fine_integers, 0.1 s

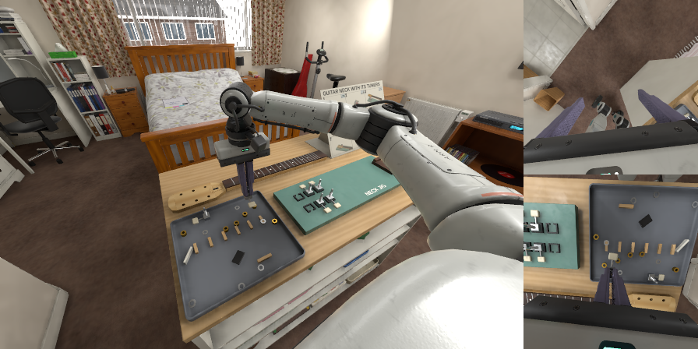R 499 -224 94, -2 -3 -100, 18 98 -3, 6. L 440 322 201, -1 0 -100, 74 -68 0, 128. Base. Camera 143 -46 467, 66 -42 -62, -54 -84 0
49857,-22387,9369,-2809,-31134,424,610,43967,32182,20145,-28753,-12649,90,12800,0,0,0

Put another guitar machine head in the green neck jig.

46651,-27052,9367,-2372,-30850,777,10,43945,32176,20161,-28746,-12649,76,12800,-1,1,1
